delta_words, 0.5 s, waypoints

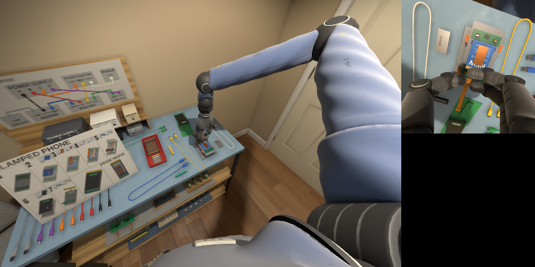R 22 615 576, -1 100 4, -73 2 -68, 1, tips 0 -14 159, 15 7 158, -15 13 161. Base. Head -15 45. Camera 694, 0 71 70, 100 0 0

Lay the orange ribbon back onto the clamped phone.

R right 17 down 7 near 91 tipaway 0 close 1t500503498i500500500m500495498 B500500500
